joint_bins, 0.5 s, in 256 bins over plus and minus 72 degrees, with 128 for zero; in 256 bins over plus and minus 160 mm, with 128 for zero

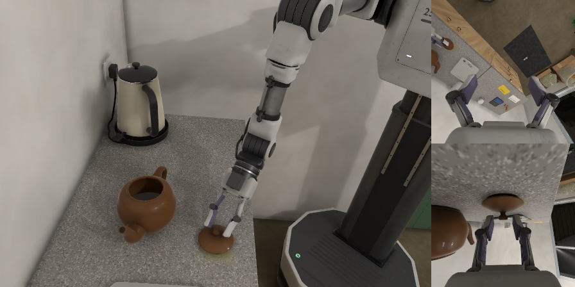R joints 98 -5 88 -12 41 3, 695 -167 848, 74 20 -64, -26 97 0, 38. L joints 134 0 54 0 -80 0, 681 248 1266, 0 0 -100, 0 100 0, 96. Torso joints 758. Camera 1092 173 1477, -58 -55 -60, -72 69 7

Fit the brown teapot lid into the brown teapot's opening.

126 128 124 128 126 128 101 128 128 128 128 128 128 255 128
